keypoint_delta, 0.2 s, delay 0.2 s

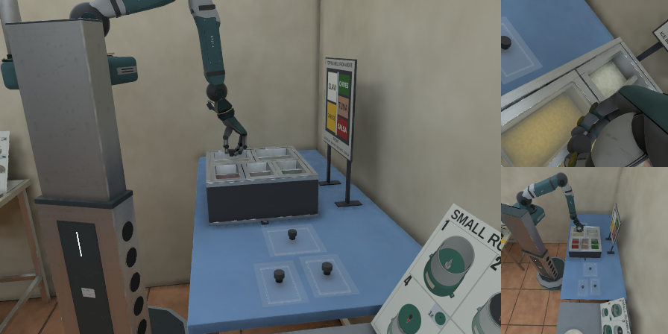R -87 376 1403, -29 95 -9, 90 30 31, 17, tips 15 31 124, 24 62 125, 6 63 125. Base. Camera 1326, -1 30 95, 100 4 0

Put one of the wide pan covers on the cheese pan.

R500500500480493493521507507t500488500i500514500m500513500 B500500500
